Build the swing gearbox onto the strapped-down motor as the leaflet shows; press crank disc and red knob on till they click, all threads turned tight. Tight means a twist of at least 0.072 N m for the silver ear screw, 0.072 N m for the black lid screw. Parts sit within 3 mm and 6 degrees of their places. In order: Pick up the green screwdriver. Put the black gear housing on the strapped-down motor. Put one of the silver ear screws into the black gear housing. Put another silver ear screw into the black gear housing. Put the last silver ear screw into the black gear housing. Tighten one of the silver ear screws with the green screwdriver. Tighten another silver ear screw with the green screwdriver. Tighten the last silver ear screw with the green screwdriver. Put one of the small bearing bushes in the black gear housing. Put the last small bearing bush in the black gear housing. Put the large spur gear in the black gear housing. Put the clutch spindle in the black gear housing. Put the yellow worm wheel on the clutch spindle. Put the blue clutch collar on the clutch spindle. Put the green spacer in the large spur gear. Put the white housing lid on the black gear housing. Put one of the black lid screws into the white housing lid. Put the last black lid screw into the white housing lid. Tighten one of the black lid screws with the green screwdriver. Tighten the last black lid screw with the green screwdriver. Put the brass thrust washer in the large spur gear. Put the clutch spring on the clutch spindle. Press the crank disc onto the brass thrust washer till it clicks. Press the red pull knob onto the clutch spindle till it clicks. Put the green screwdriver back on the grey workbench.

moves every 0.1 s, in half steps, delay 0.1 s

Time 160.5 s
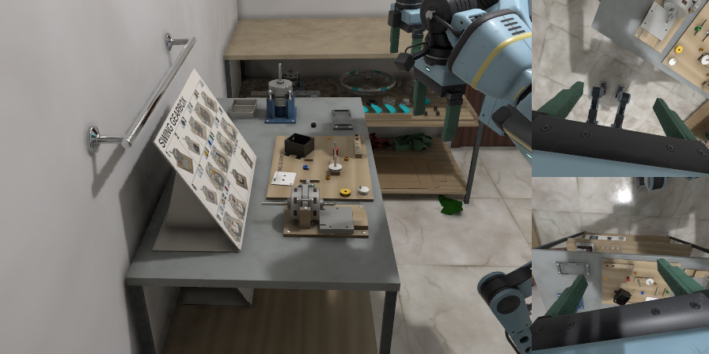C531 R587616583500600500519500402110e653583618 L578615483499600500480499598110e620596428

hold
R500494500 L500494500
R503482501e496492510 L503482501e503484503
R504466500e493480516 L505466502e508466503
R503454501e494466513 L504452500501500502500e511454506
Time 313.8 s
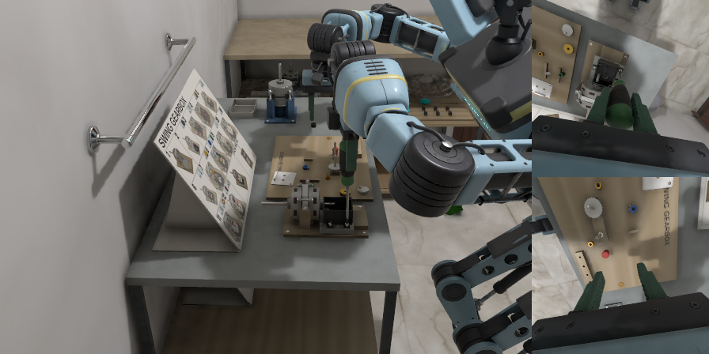C531 R536654578500600500400500509052e586607637 L540637488500600500492500400033e556602414

L500490500498518501500e497504502
L500490500498456501500e500498503
L500494500498408501500e503486500
L499498498498388501500
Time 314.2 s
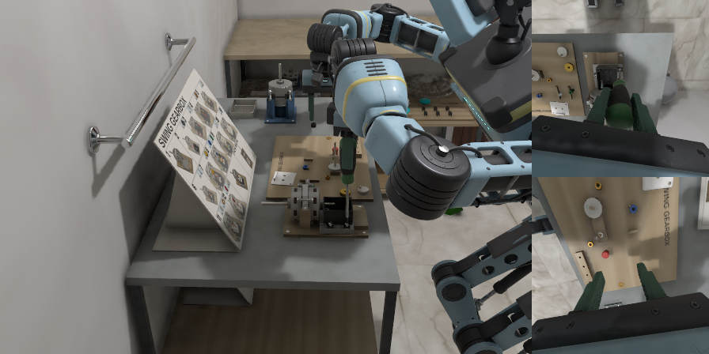C531 R536654578500600500400500509052e586607637 L540636488500600500477500403033e556603415

L500498500500384500500
L502498499500384500500e507480493
L502500499498386501500
L502500499498384501500
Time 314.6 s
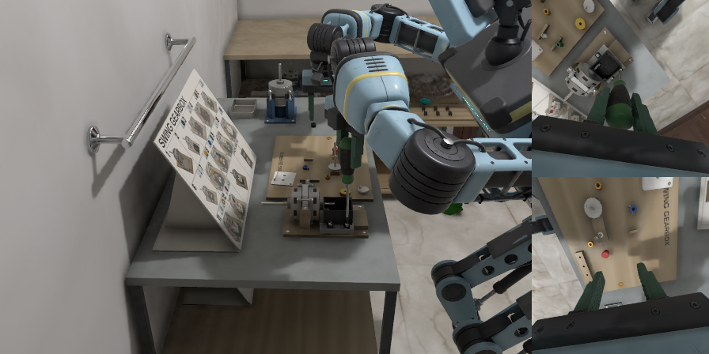C531 R536654578500600500400500509052e586607637 L540635488500600500548500412033e557599414

L502502499500384500500e506482498
L502498499500384500500
L503498500498386501500
L501498502498386501500e507476500
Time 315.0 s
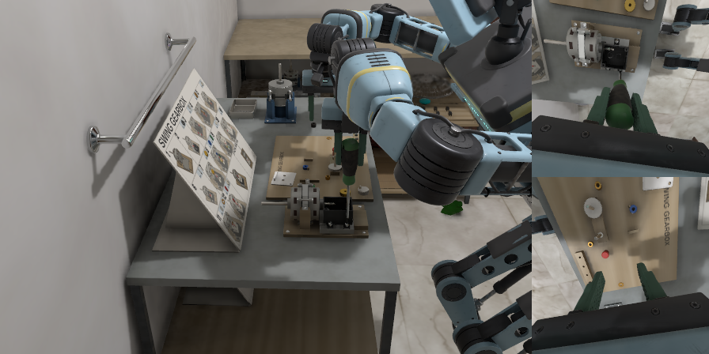C531 R536654578500600500400500509052e586607637 L540635487500600500600500491033e558595413

L501500502500384500500
L501498502500384500500
L500500500498384501500e509476499
L500500500498384501500
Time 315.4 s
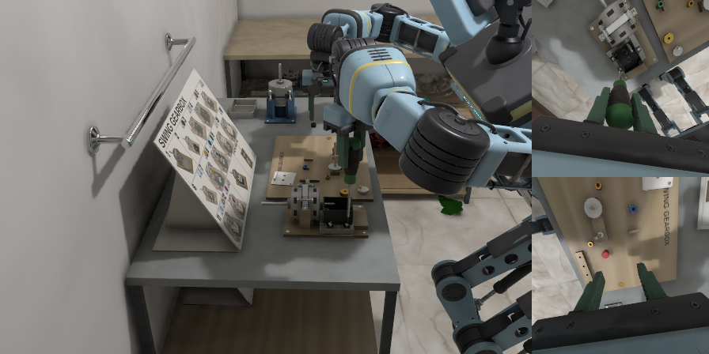C531 R536654578500600500400500509052e586606637 L540635487500600500572500570033e560591413

L501500502500384500500e510474503
L501500502500384500500
L501498502498384501500
L500498503498384501500e511472505
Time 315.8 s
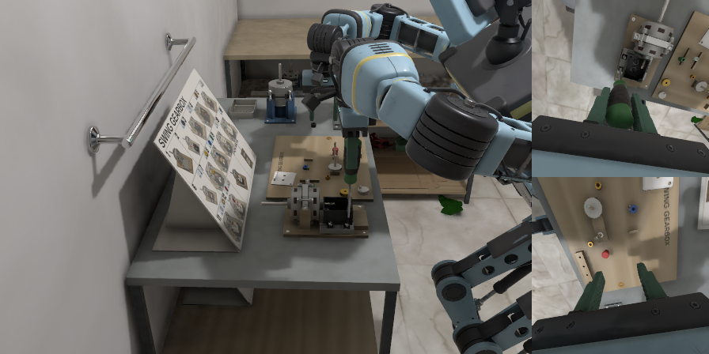C531 R536654578500600500400500509052e586607637 L540636488500600500493500600033e562585413

L498498501500386500500
L498498501501386502500
L500500500498392501500e512474504
L500500500498432501500
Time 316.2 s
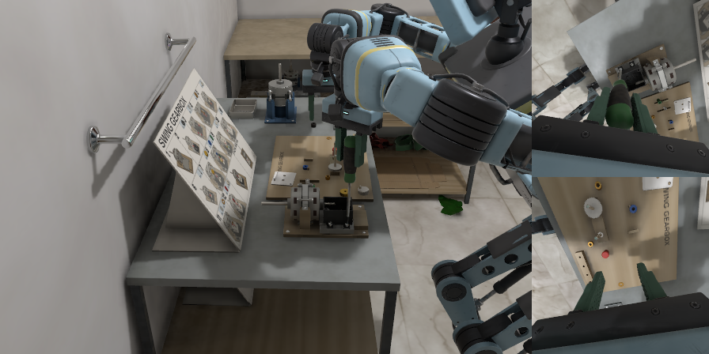C531 R536654578500600500400500509052e586606637 L540635488500600501420500559033e564580414

hold
L500500500500496500500
hold
hold
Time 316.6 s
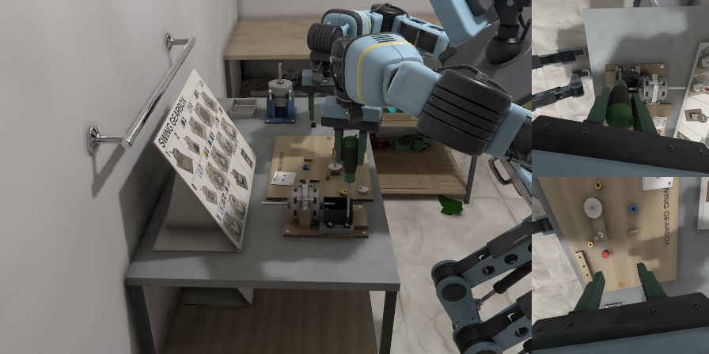C531 R536654578500600500400500509052e586607637 L540635488500600500405500532033e565578415

hold
hold
hold
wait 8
L499506498
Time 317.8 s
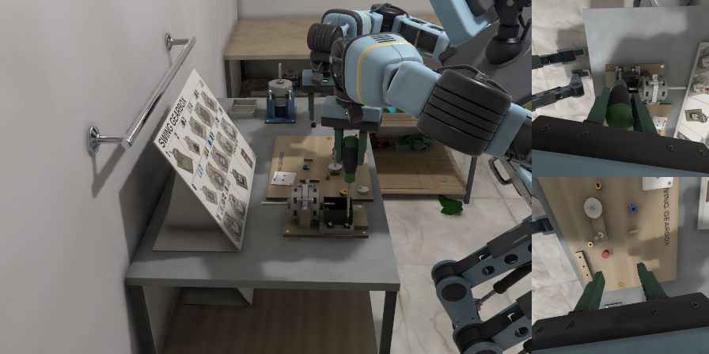C531 R536654578500600500400500509052e586607637 L540635488500600500405500533033e565578415

L499514498500508500500
L500512500500548497500
L502504499500592497500e489524495
L502504499502612499500
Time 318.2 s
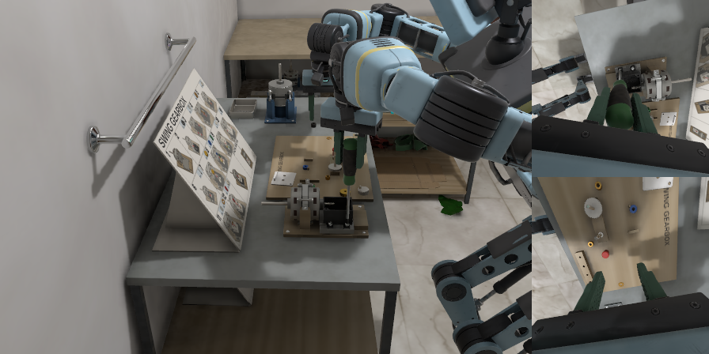C531 R536654578500600500400500509052e586607637 L540637488500600500411500546033e564580414

L500504497502616499500e491524494
L500504497500618497500
L500504497499616498500
L500504497499616498500e490524500
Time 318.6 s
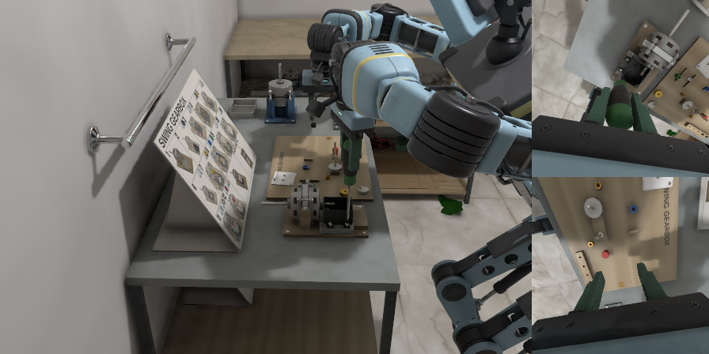C531 R536654578500600500400500509052e586606637 L540637488500600501477499597033e562585413

L500504497499618498500
L500504497499618498500e491522501
L500504497499616498500
L498504497499616498500e493522497
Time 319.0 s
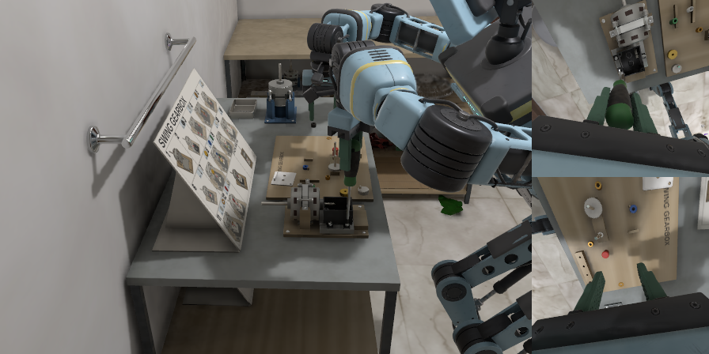C531 R536654578500600500400500509052e586606637 L540637488500600501567500574033e560590413

L498504497499618498500
L498506497500618500500e492522503
L499506498500618500500
L499506498500616500500e493518505
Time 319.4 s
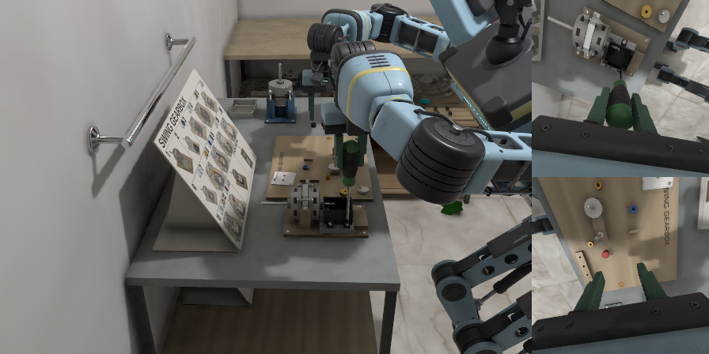C531 R536654578500600500400500509052e586606637 L540637487500600501600500497033e559595413

L497506500500618500500
L497506500500618500500
L497506500500616500500e495514503
L498506501500616500500
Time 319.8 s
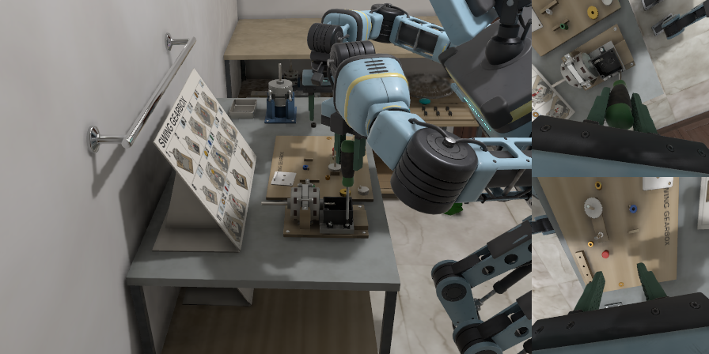C531 R536654578500600500400500509052e586607637 L540637487501600501562500422033e557599413

L500506500500616500500
L500506500500616500500
L500504500500610500500e497514500
L500498500500568500500
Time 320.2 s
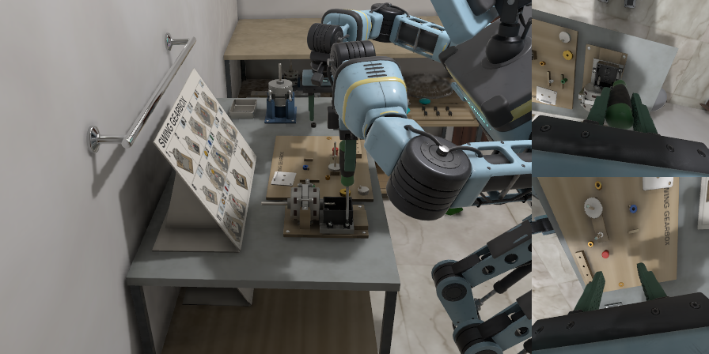C531 R536654578500600500400500509052e586606637 L540637488501600500482500402033e556603415

L499492498500518500500e506476498
L499490498498456501500e509462496
L499492498498410501500e509466496
L500498500498390501500e507480495
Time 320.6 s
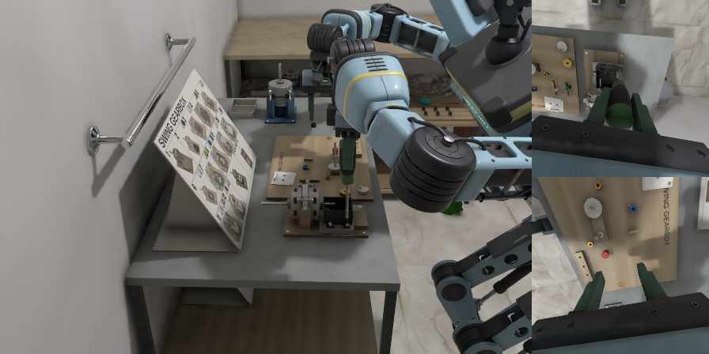C531 R536654578500600500400500509052e586607637 L540636488500600500486500401033e557599414

L500502497500386500500
L502498499498384501500e508478494
L502498499498382501500
L501498502498386501500e508478497
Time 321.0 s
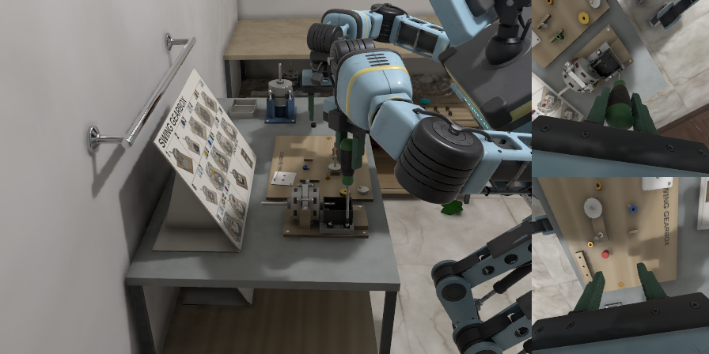C531 R536654578500600500400500509052e586606637 L540636487500600500566500425033e558595413

L502500499500384500500
L500500500500384500500e509476499
L502500499498384501500
L501498502498388501500
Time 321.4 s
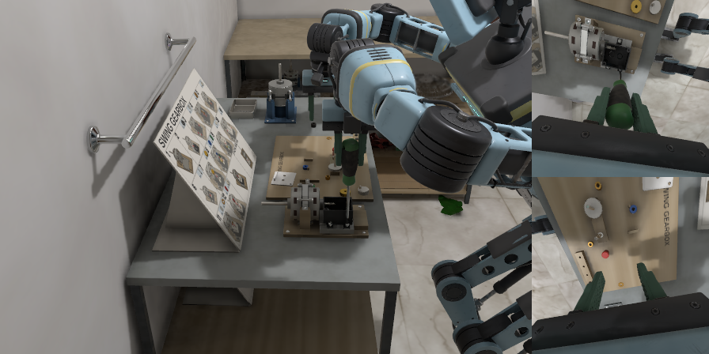C531 R536654578500600500400500509052e586606637 L540636487500600500600500501033e560590413

L501500502498394501500
L501500502500390500500
L503500500500388500500
L501498502498384501500e510476503
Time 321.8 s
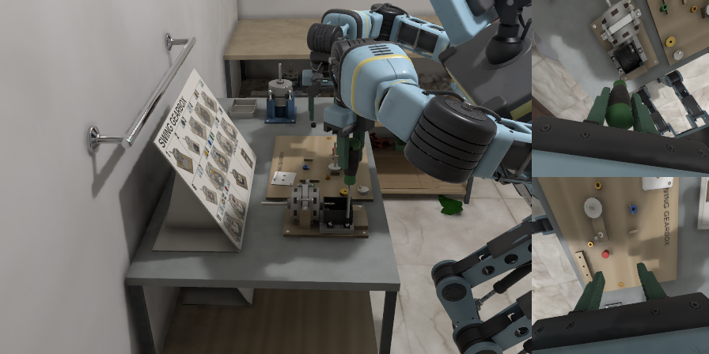C531 R536654578500600500400500509052e586606637 L540636487500600500567500574033e561587413

L501498502498384501500
L498498501500384500500e512472504
L498500501500386500500
L500500500498382501500
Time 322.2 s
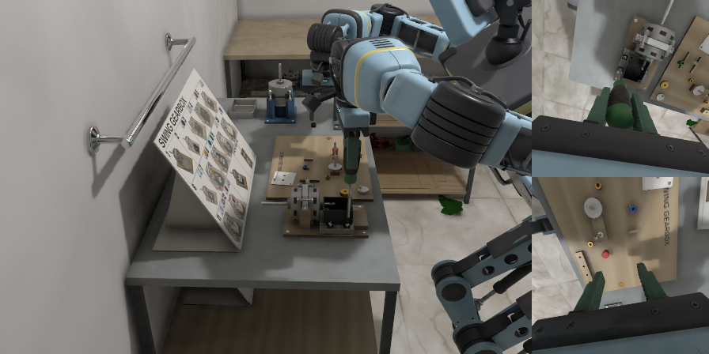C531 R536654578500600500400500509052e586607637 L540636488500600500488500599033e563582414

L501498502498382501500e513470508
L498498501500386500500
L498498501500388500500e516468509
L500500500498422501500
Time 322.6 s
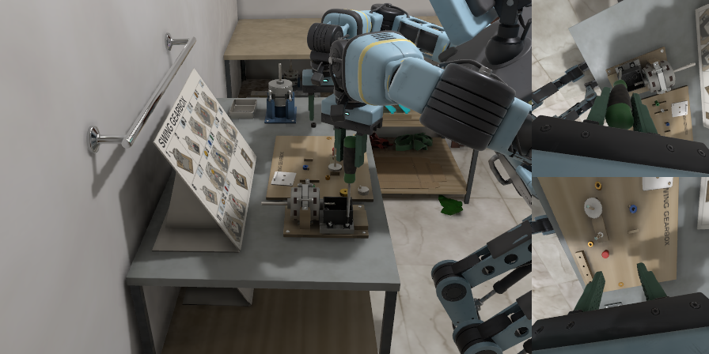C531 R536654578500600500400500509052e586607637 L540636488501600500416500555033e566576415

L500500500498468501500
L500500500
hold
hold
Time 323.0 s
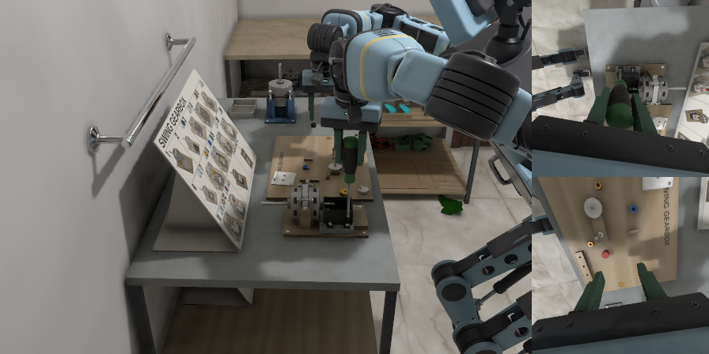C531 R536654578500600500400500509052e586607637 L540636488500600500406500533033e567573416

hold
hold
hold
hold
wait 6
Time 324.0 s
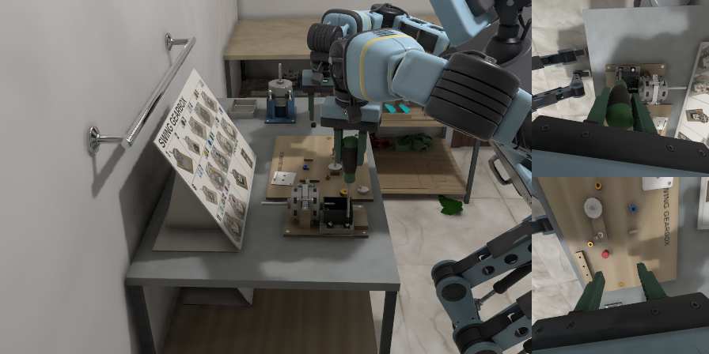C531 R536654578500600500400500509052e586607637 L540636488500600500406500533033e567573416

L500508500
L500514500500508500500e487526492
L502510499500548500500e472558485
L502504499502590499500
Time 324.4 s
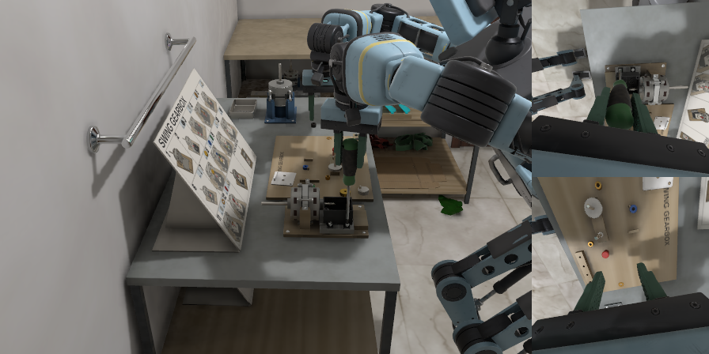C531 R536654578500600500400500509052e586607637 L540637488500600500408500540033e566575415

L500504497502610499500
L502504499502616499500
L500504500502616499500e489528498
L500504500499616498500
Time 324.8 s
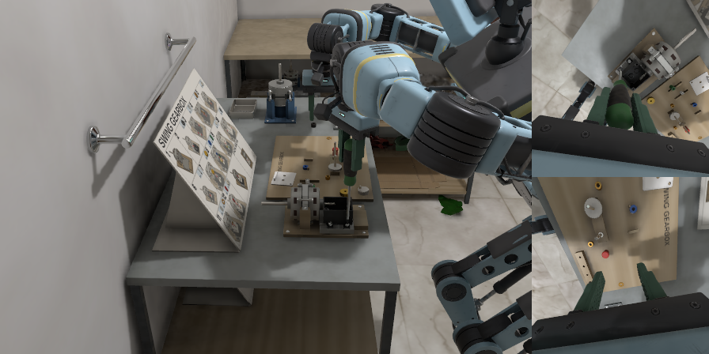C531 R536654578500600500400500509052e586607637 L540637488499600500466499594033e562585413

L499506498500612500500e492522499
L500506497502608499500e494516499
L500506497502610499500e498510497
L499506498500614500500
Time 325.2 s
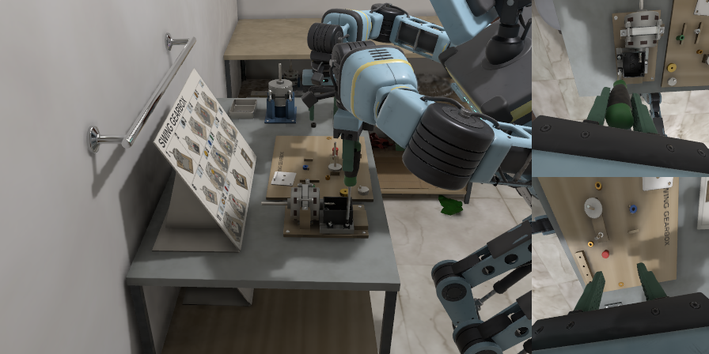C531 R536654578500600500400500509052e586606637 L540637488500600501537499593033e561589413

L499506498500618500500
L499506498499618498500e492520503
L499506498500616500500
L499506498500616500500
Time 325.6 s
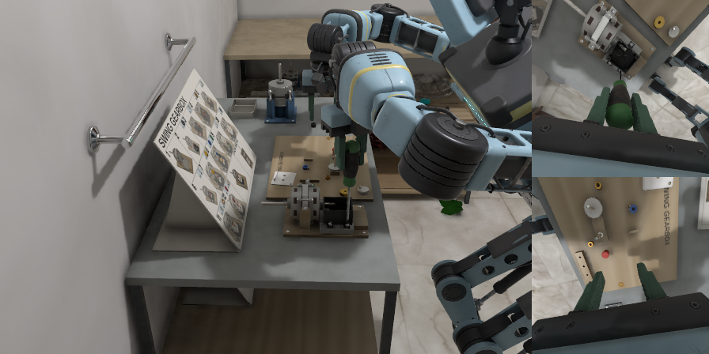C531 R536654578500600500400500509052e586607637 L540637487500600501597500523033e559593412

L497506500500616500500e492522503
L497506500500618500500
L498506501500618500500e495514503
L498506501500618500500
